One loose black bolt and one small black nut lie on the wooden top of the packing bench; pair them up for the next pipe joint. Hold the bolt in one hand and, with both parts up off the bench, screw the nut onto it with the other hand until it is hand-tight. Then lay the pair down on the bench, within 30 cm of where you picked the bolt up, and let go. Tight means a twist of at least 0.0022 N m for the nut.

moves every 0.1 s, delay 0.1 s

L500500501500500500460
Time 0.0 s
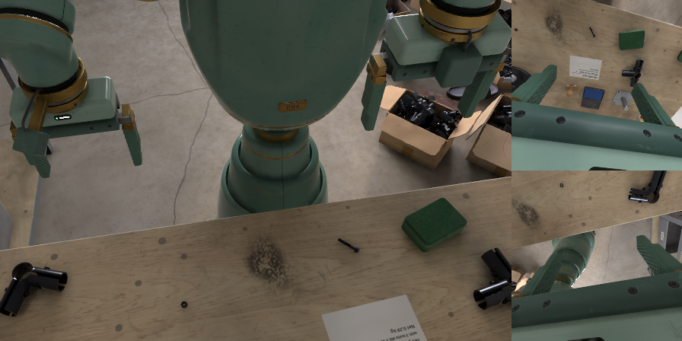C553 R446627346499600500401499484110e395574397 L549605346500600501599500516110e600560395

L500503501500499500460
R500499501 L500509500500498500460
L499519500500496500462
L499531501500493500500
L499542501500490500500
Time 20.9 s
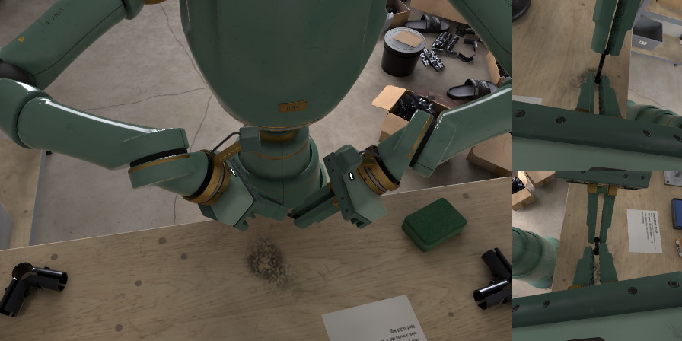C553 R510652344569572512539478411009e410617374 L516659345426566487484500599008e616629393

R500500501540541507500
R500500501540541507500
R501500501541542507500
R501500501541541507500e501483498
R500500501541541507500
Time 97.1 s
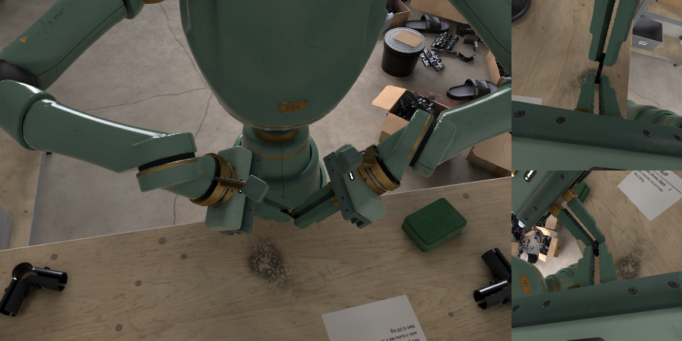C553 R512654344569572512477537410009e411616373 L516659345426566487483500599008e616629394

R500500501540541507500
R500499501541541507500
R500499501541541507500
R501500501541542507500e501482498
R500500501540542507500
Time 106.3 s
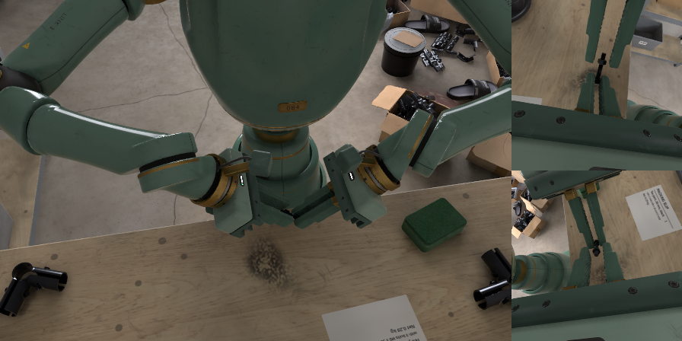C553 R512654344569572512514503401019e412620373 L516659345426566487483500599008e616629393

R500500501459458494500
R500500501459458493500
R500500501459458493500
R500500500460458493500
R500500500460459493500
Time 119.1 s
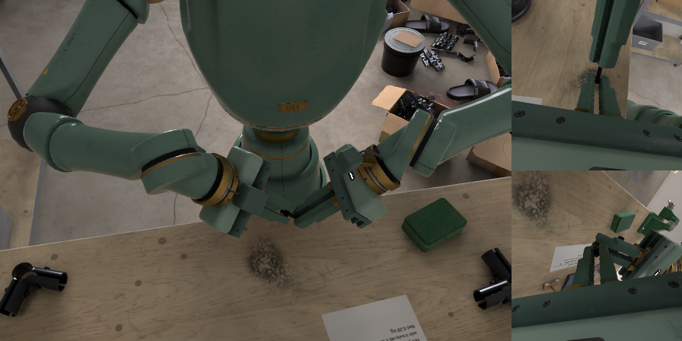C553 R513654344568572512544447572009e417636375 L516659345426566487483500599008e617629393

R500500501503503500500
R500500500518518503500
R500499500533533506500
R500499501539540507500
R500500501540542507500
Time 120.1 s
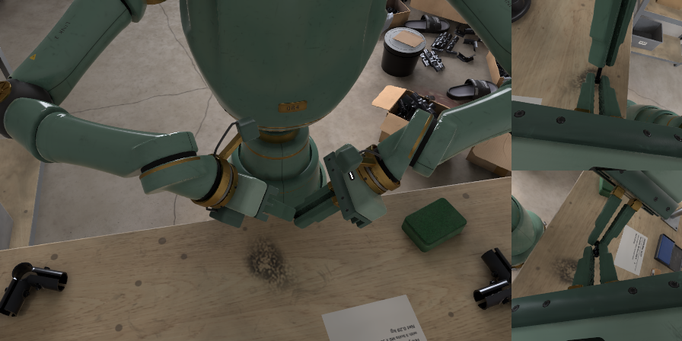C553 R513654344568572513558457430009e414627374 L516659345426566487484500599008e617629393

R500500501540542507500
R500499501540541507500
R500499501541541507500
R500500500541541507500
R500500500540542507500
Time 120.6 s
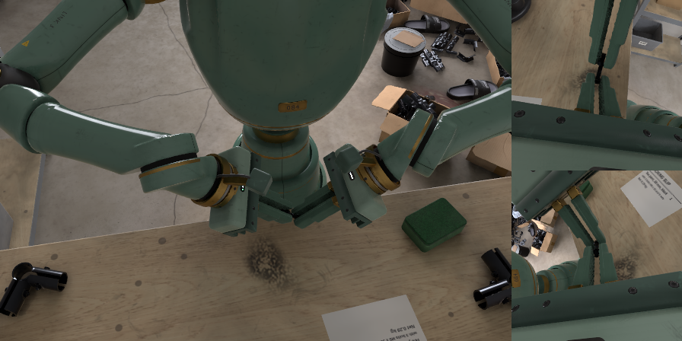C553 R513654344568572513485531406009e412619373 L516659345426566487483500599008e616629394

R500499501540542507500
R500499501540542507500
R500500500540541507500e499483498
R500500500540541506500
R500499500541542507500
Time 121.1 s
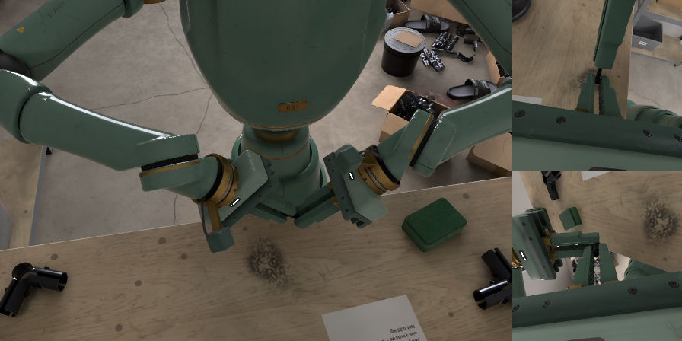C553 R513654344569572512429570487009e411611372 L516659345426566487483500599008e616629394

R500499501540541507500
R500500501540541507500
R500500501540542507500
R500500500541542507500
R500499500538539506510e504483498
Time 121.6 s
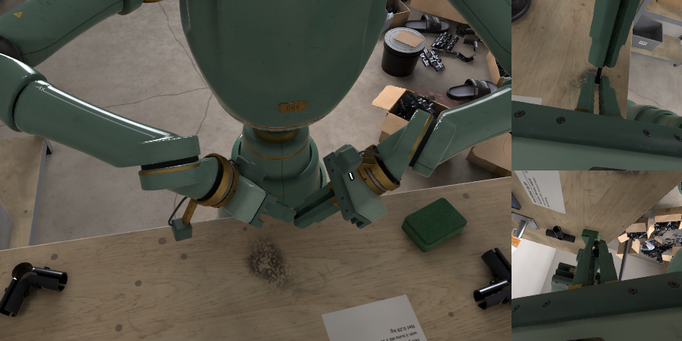C553 R513654344568572512447537576009e412603371 L516659345426566487483500599008e616629393

R500500500523524504500
hold
R500499501
hold
R500499501500500500500
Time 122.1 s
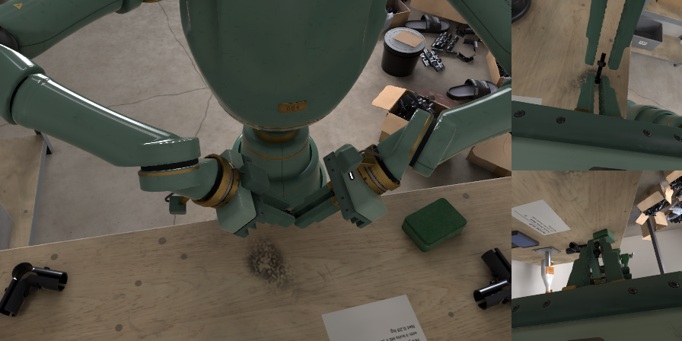C553 R513654344569572512480503598019e413599371 L516659345426566487483501599008e617629393

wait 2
R500500500482482497500
R500500500465464494500
R500500501460459494500
R500499501460459494500e499513501
R500499501460459493500
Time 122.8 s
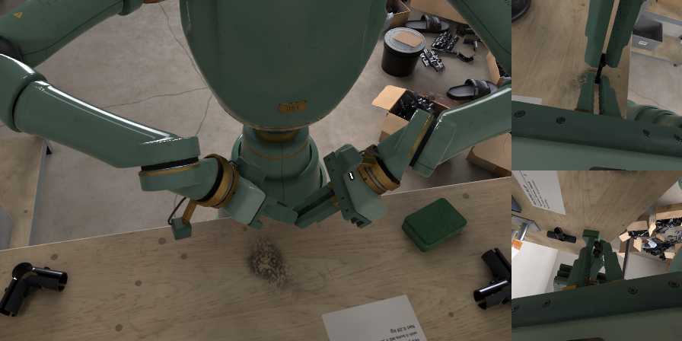C553 R513654344569572512449535579019e412604371 L516659345426566487483500599008e617629393

R500500500460458493500
R500501500460458493500
R500500500460459493500
R500499501459459493500
R500499501460459493500e501510501
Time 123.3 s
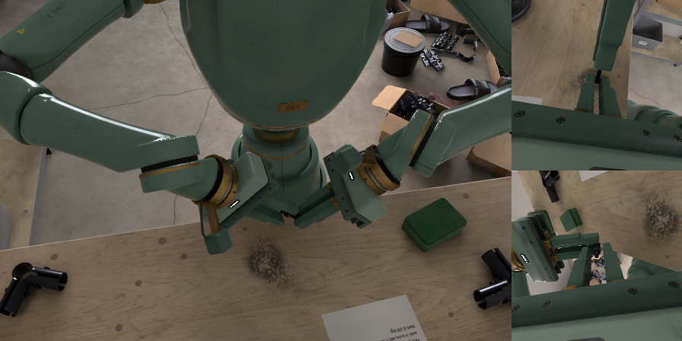C553 R513654344569572512434569470019e411613372 L516659345426566487483500599008e616629393

R500500501459458494500
R500500501459458494500
R500500501459458493500
R500500500460459493500
R500499500459458493500
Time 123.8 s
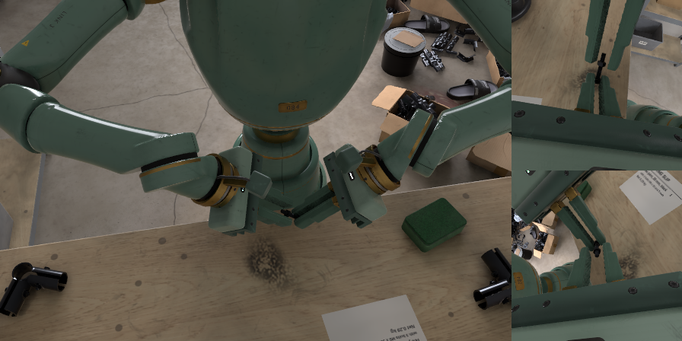C553 R513654344569572512498519402019e412620373 L516659345426566487483500599008e616629393

R501499501459458493500
R501500501460459493500
R500500500460459493500
R500500500459459493500
R500500500459459493500e503510502
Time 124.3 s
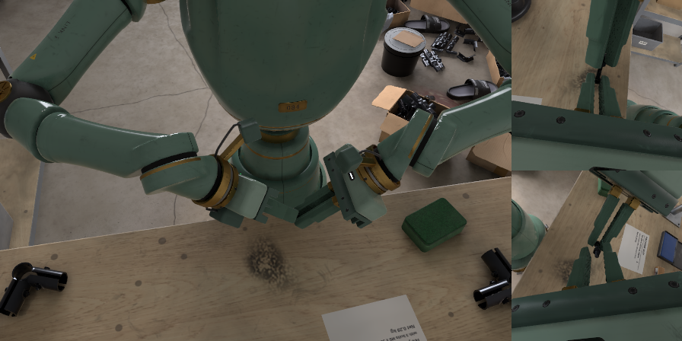C553 R513654344569572513560454435019e414628374 L516659345426566487483500599008e616629393

R500499501459459494500
R500499501459458494500
R500500501460458493500
R500500500463461493481
R500500500476476496500
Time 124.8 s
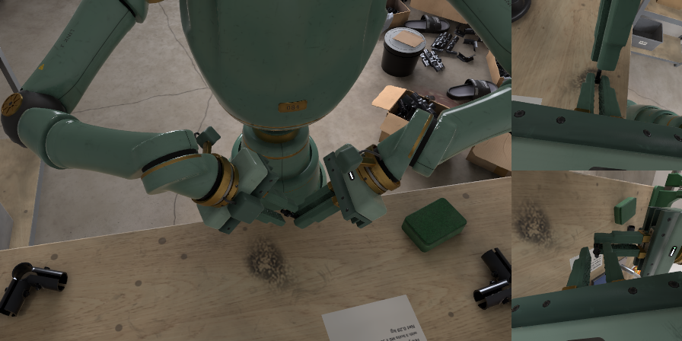C553 R513654344568572512559436549019e417634375 L516659345426566487483500599008e616629393

hold
R500500501499499500500
R500500501503503500500
R500500501517518503500
R500500501533533506500
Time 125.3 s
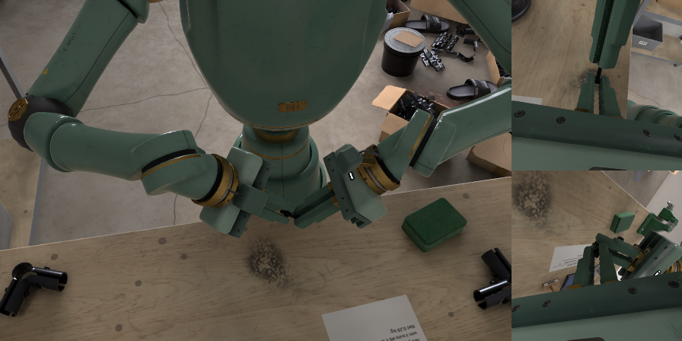C553 R513654344569572512545445571009e417636376 L516659345426566487483501599008e616629394

R500499500539540507500
R500499500540542507500
R500499501540542507500
R500500501540541507500
R500500500540541507500
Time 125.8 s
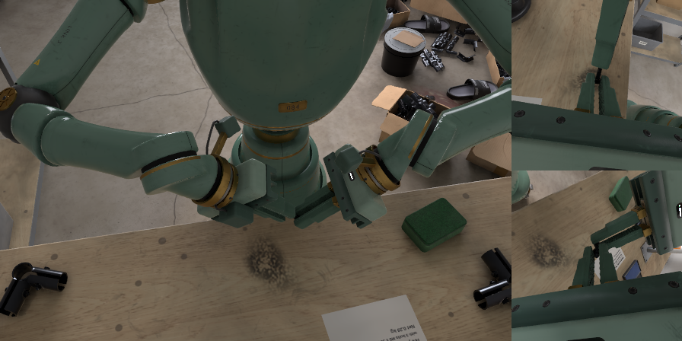C553 R513654344569572512572435478009e415630374 L516659345426566487484500599008e616629394

R500500500540541507500
R500499500541542507500
R500499501541542507500
R500500501541542507500
R500500501541541507500e498484497
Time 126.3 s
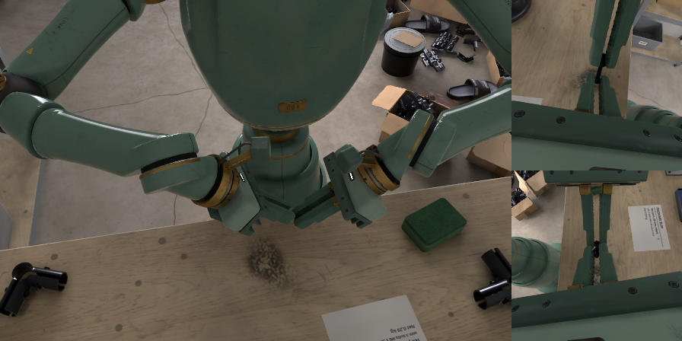C553 R513654344569572512525493403009e413623373 L516659345426566487483500599008e616629394

R500500500541541507500
R500499500540542507500
R500499501540542507500
R500500501541541507500
R500500501541541507500
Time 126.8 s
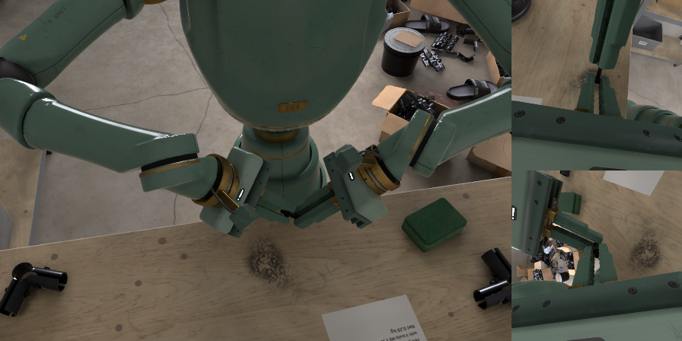C553 R513654344569572512449559437009e411615372 L516659345426566487483500599008e616629393

R500500500540541507500
R500499501541542507500
R500499501541542507500e501482498
R501500501540541507500
R501500501540541507500
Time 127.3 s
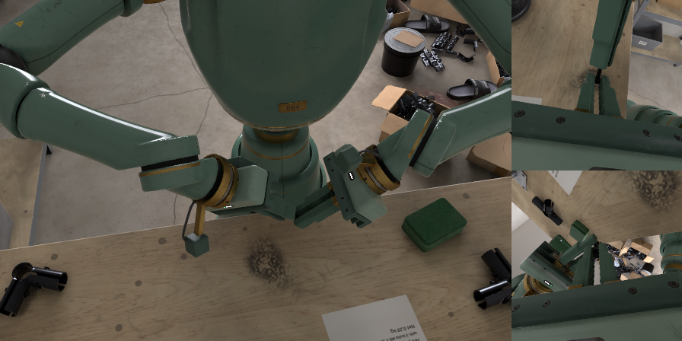C553 R513654344569572512429563532009e412607371 L516659345426566487483500599008e616629393

R500499501541542507500
R500499501537539506510
R500500500523524504500
R500500500508508501500
R500500500501501500500
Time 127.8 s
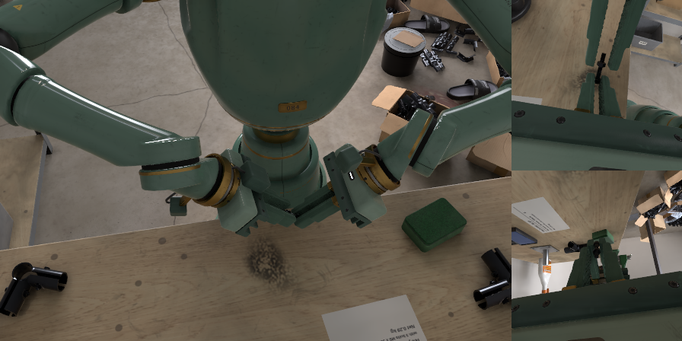C553 R513654344568572512479504598019e413600371 L516659345426566487483501599008e616629393

R500499501
R500499501
hold
hold
R500500501483482497500
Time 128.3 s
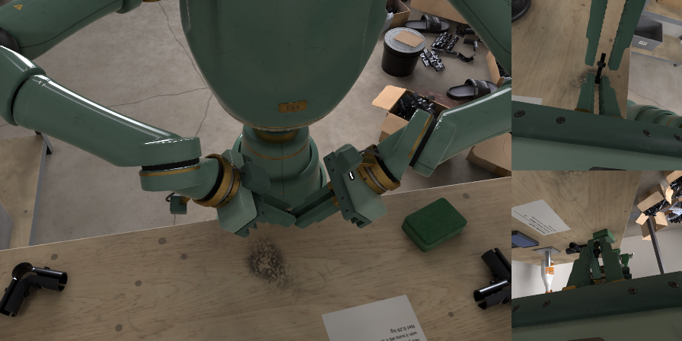C553 R513654344569572512480503598019e413599371 L516659345426566487483500599008e616629393

R500500501466465494500e498512501
R500500500460459493500
R500499500459458493500
R500499500459459493500
R500500501459459493500
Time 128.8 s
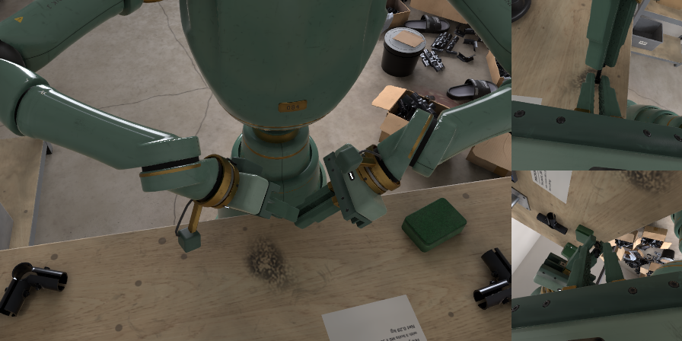C553 R513654344569572512432558545019e412606371 L516659345426566487483500599008e616629394

R500500501459458494500
R500499501460458494500
R500500500460459493500
R500500500460459493500e501511501
R500500501460459494500
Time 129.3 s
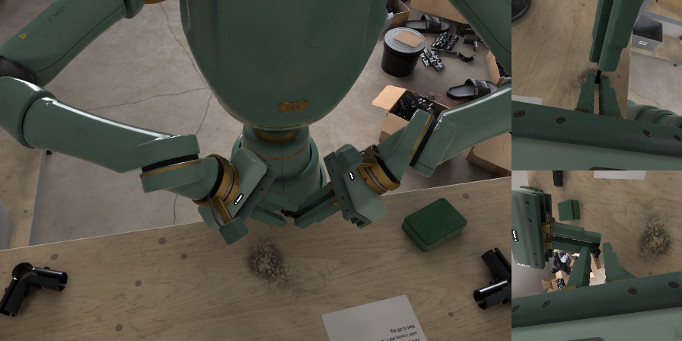C553 R513654344569572512442564450019e412615372 L516659345426566487483500599008e616629394

R500499501459458493500
R500500501459458493500
R500500500459458493500
R500500501460458494500
R500500501460459493500
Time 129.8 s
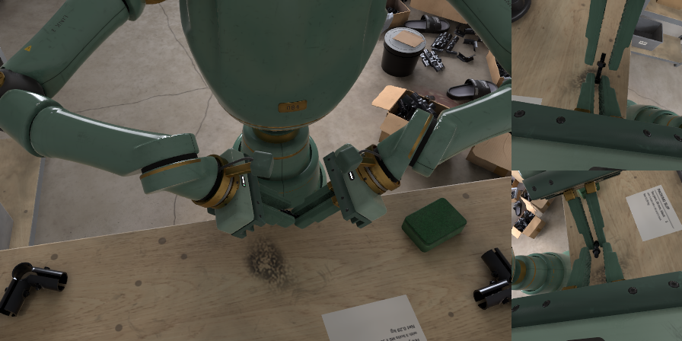C553 R513654344569572513522496403019e413622373 L516659345426566487483500599008e616629393

R500499500459459493500
R500499500459459493500
R501500501459458493500e504510501
R500500501460458493500
R500500500459458493500
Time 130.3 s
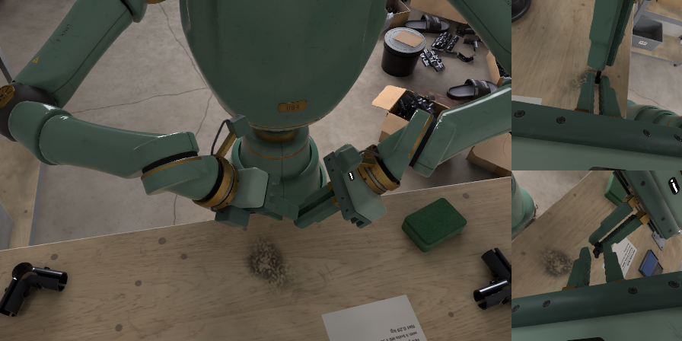C553 R513654344568572513572436474019e415629374 L516659345426566487483500599008e616629393

R500500501459459493500
R500500501459459493500
R500500500462461494481
R501499500477476496500
R500499500492492498500
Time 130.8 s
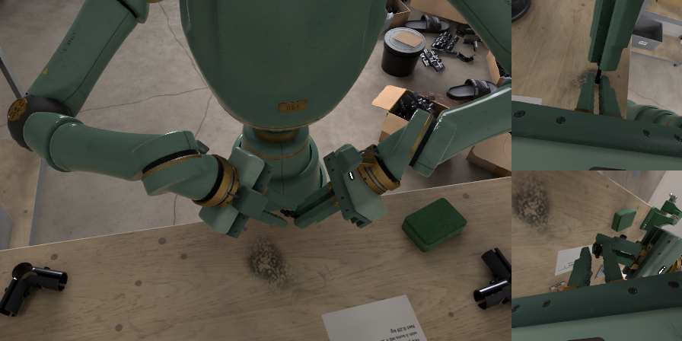C553 R513655344568572512546445570010e417636375 L516659345426566487483501599008e616629393

R500500501499499500500
R500500501503503501500
R500499501517518503500
R500499500533534505500
R500499500539540507500
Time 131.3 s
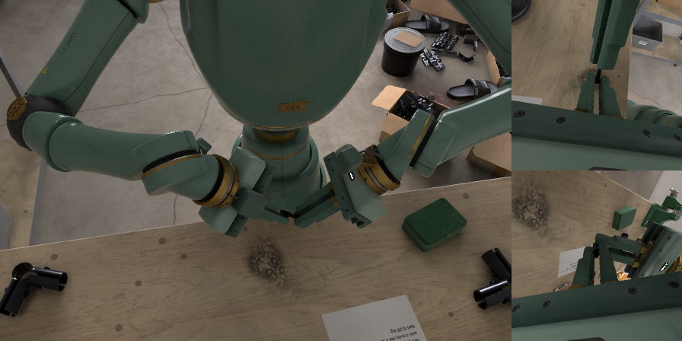C553 R513655344568572512557437552009e417636375 L516659345426566487484501599008e617629394

R500500501540541507500
R500499501540542507500
R500499501540542507500
R500499500540541507500
R500500500541542507500
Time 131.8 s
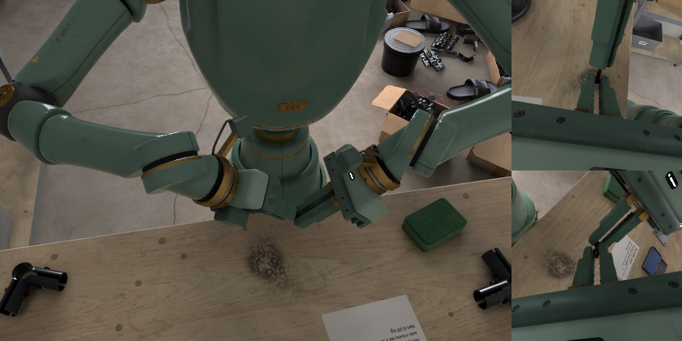C553 R513654344568572512566446448009e414629374 L516659345426566487484501599008e617629394

R500500500541542507500
R500499501540542507500
R500499501540542507500
R500499501541542507500e497484498
R500500500541541507500
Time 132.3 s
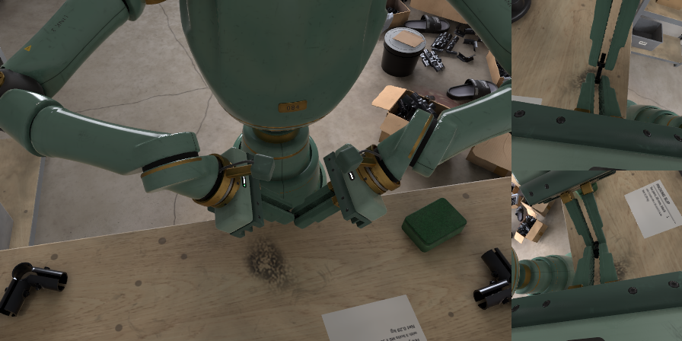C553 R513654344568572512501516401009e413622373 L516659345426566487484501599008e617629394

R500500500540541507500
R500500501540542507500
R500499501540542507500
R500499501540541506500
R500499500540541506500e500483498
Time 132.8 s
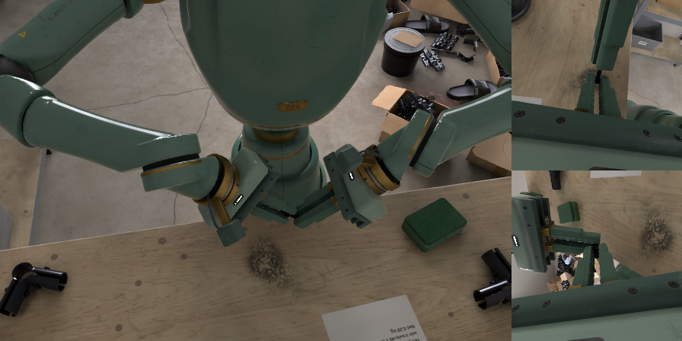C553 R513654344568572512435568466009e412614372 L516659345426566487483500599008e616629394

R500500500541541507500
R500499500541542507500
R500500501540542507500
R500499501540541507500
R500499501540541507500
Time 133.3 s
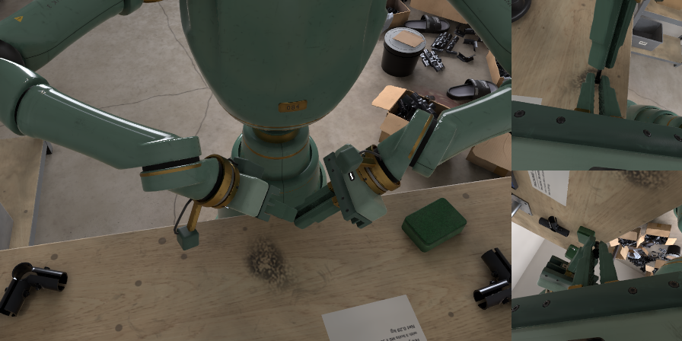C553 R513655344569572512438550560009e412606371 L516659345426566487483500599008e616629394

R500500500538539507510
R500500500524525504500
hold
hold
R500499501
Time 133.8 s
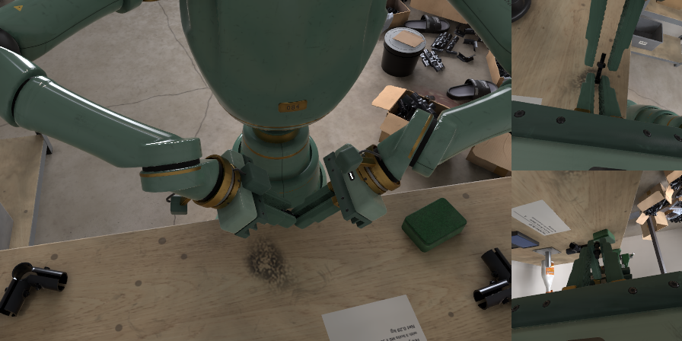C553 R513655344569572512480503598019e413600371 L516659345426566487483500599008e616629394

hold
hold
R500499501483482497500
R500500501466465494500e498512501
R500500500460459493500
R500499500459458493500
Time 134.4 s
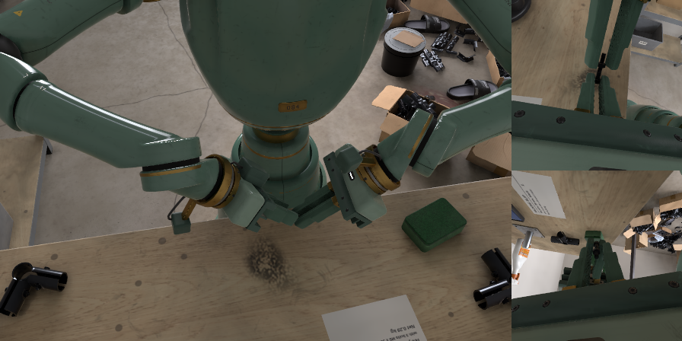C553 R513655344569572512456528585019e412603371 L516659345426566487483500599008e616629394

R500500501459458494500
R500500501460459494500
R500500500460459493500
R500500500460458493500
R500500501460458493500
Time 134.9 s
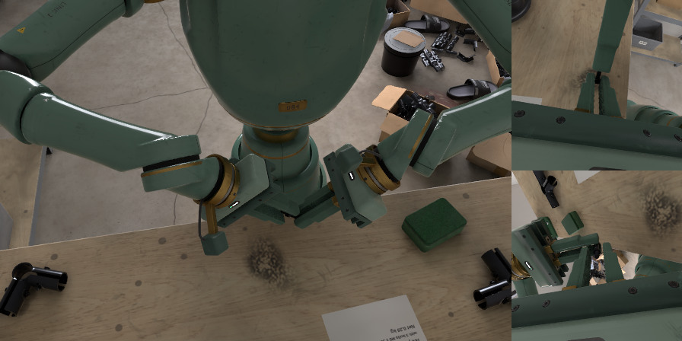C553 R513655344569572512431569480019e412612372 L516659345426566487483500599008e616629394

R500499501460459493500e499511502
R500499501459459493500
R500499500459459493500
R500500501460458494500
R500500501459458494500
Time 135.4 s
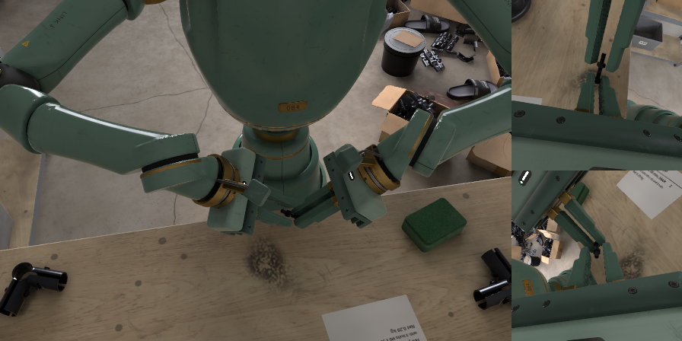C553 R513654344569572512490526404019e412619373 L516659345426566487483500599008e616629393

R500500500459459493500
R500500500460459493500
R500500501460458493500
R500500501459458493500e504510501
R500500501459459493500
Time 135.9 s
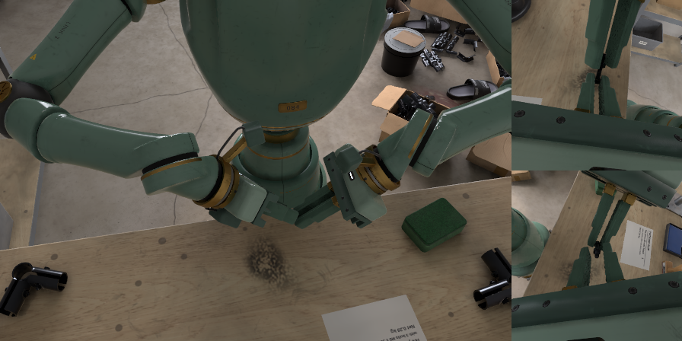C553 R513655344569572513560454435019e414627374 L516659345426566487483500599008e616629393

R500500501459459493500
R500500501459458493500
R501500500459458493500
R501500500459459493500
R500499501463462494481
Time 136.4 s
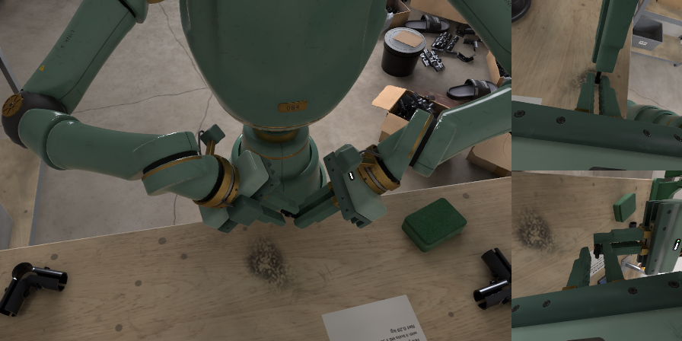C553 R513655344569572512563433539019e416634375 L516659345426566487483500599008e616629393

R500499501477476497500
R500500500492492499500
hold
R500500501503503500500
R500499501517518503500
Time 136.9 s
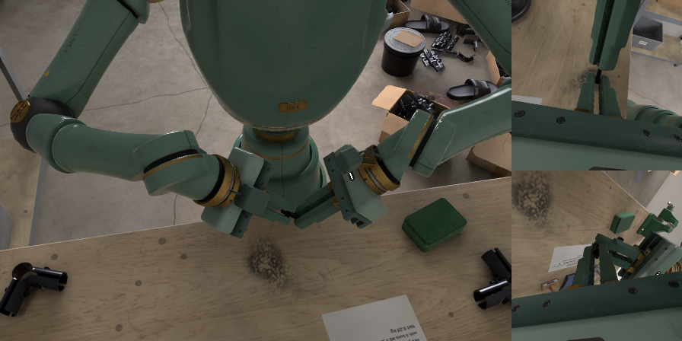C553 R513655344568572512544446572009e418637375 L516659345426566487483500599008e616629393

R500499501533533506500
R500500500539540506500
R500500500540542507500
R500500501540542507500
R500499501541542507500
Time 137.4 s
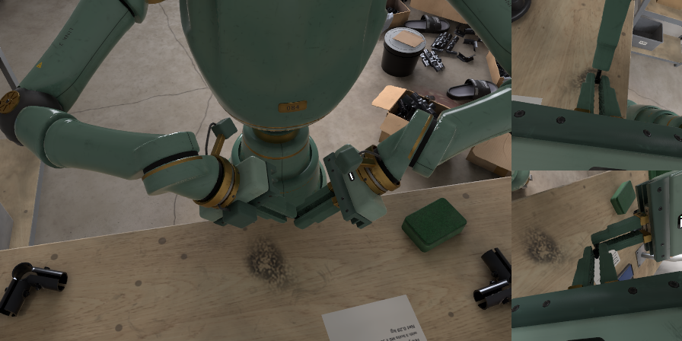C553 R513655344568572512572431501009e416632375 L516659345426566487483500599008e616629393

R500500501541541507500
R500500500541541507500
R500500500541542507500
R500499501540542507500
R500499501540542507500e497483497
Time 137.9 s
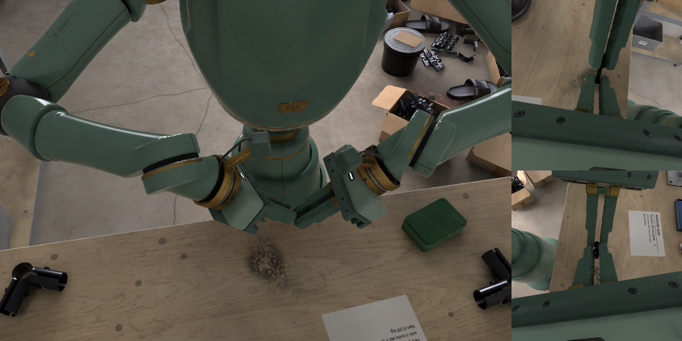C553 R513655344569572512539478411009e413625373 L516659345426566487483500599008e616629393

R500500501541541507500
R500500501541541507500
R500500500541541507500
R500499501541542507500
R500499501540542507500
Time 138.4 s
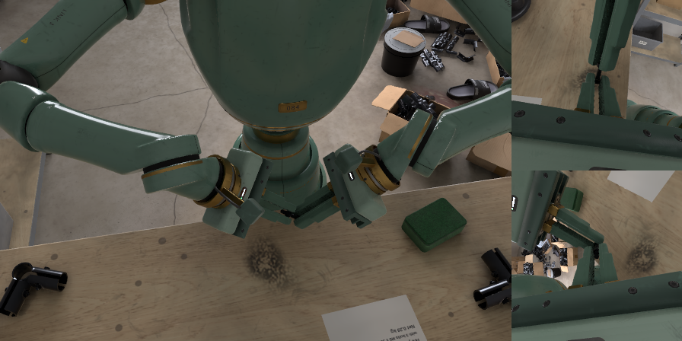C553 R513655344568572513455555429009e412617372 L516659345426566487483500599008e616629393

R500500501540541506500
R500500501540541506500
R500500500541542507500e502482497
R500499501541542507500
R500499501540541507500
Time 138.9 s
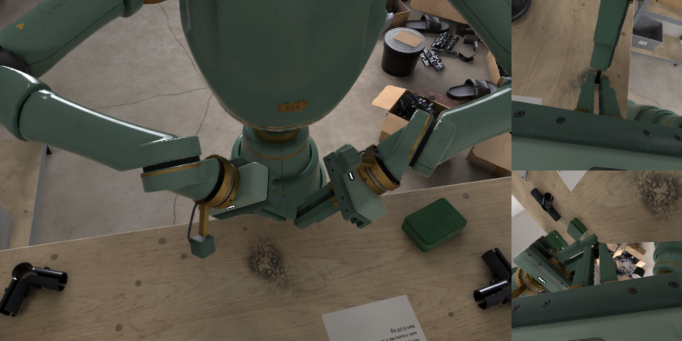C553 R513655344568572512429563531009e412609371 L516659345426566487483500599008e616629393

R500500501540541507500
R500500501540542507500
R501499501538539506510
R501499501523524504500
hold
